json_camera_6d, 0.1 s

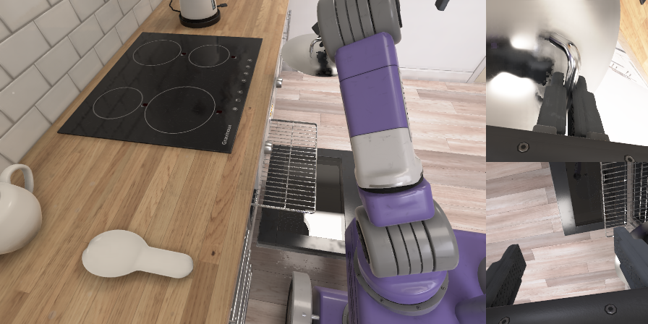R 423 -294 477, 4 61 79, -98 -12 15, 94. L 247 -371 789, -14 2 99, -28 -96 -2, 10. Camera 1426, -4 -61 -79
{"right": {"position": [0.423, -0.294, 0.477], "rotation": [-0.184, 0.782, -0.595, -0.982, -0.120, 0.146], "gripper": 0.094}, "left": {"position": [0.247, -0.371, 0.789], "rotation": [-0.949, 0.284, -0.136, -0.283, -0.959, -0.024], "gripper": 0.010}}

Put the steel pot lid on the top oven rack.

{"right": {"position": [0.423, -0.293, 0.476], "rotation": [-0.184, 0.782, -0.595, -0.982, -0.120, 0.145], "gripper": 0.094}, "left": {"position": [0.287, -0.363, 0.813], "rotation": [-0.944, 0.296, -0.145, -0.295, -0.955, -0.025], "gripper": 0.000}}
